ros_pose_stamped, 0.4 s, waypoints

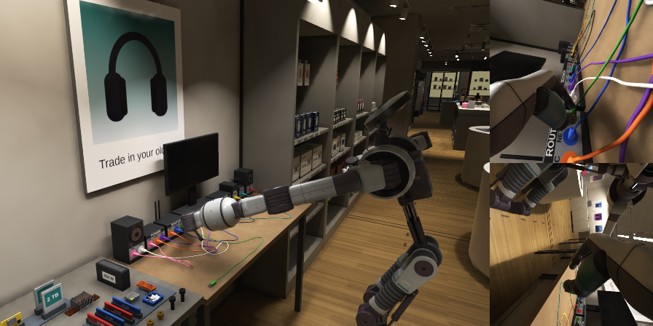R 416 -342 138, 61 44 -66, -50 86 11, 16, tips 21 33 153, 23 84 155, 9 54 92. L 991 435 57, 75 -17 -64, -3 96 -29, 0, tips 18 -43 152, 26 -72 155, 9 -55 78. Base. Camera -138 1760 835, 49 -84 -24, -86 -50 1
right_pose: {position: {x: 0.4164, y: -0.3417, z: 0.1379}, orientation: {x: -0.215, y: 0.886, z: 0.157, w: 0.380}}
right_gripper: {position: 0.0159}
right_thumb: {thumb_x: 0.0210, thumb_y: 0.0326, thumb_z: 0.1531}
right_index: {index_x: 0.0232, index_y: 0.0836, index_z: 0.1545}
right_middle: {middle_x: 0.0088, middle_y: 0.0542, middle_z: 0.0924}
left_pose: {position: {x: 0.9908, y: 0.4352, z: 0.0570}, orientation: {x: -0.074, y: 0.902, z: -0.127, w: 0.407}}
left_gripper: {position: 0.0002}
left_thumb: {thumb_x: 0.0184, thumb_y: -0.0432, thumb_z: 0.1525}
left_index: {index_x: 0.0259, index_y: -0.0722, index_z: 0.1553}
left_middle: {middle_x: 0.0091, middle_y: -0.0555, middle_z: 0.0784}
base: {forward: 0.0000, left: 0.0000, turn_left: 0.000}

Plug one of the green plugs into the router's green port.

right_pose: {position: {x: 0.4177, y: -0.3412, z: 0.1379}, orientation: {x: -0.214, y: 0.886, z: 0.158, w: 0.380}}
right_gripper: {position: 0.0161}
right_thumb: {thumb_x: 0.0213, thumb_y: 0.0323, thumb_z: 0.1531}
right_middle: {middle_x: 0.0088, middle_y: 0.0542, middle_z: 0.0926}
left_pose: {position: {x: 0.9918, y: 0.4353, z: 0.0560}, orientation: {x: -0.074, y: 0.901, z: -0.128, w: 0.407}}
left_gripper: {position: 0.0000}
left_thumb: {thumb_x: 0.0233, thumb_y: -0.0633, thumb_z: 0.1456}
left_index: {index_x: 0.0282, index_y: -0.0516, index_z: 0.1473}
left_middle: {middle_x: 0.0091, middle_y: -0.0555, middle_z: 0.0783}
base: {forward: 0.0005, left: 0.0000, turn_left: 0.000}
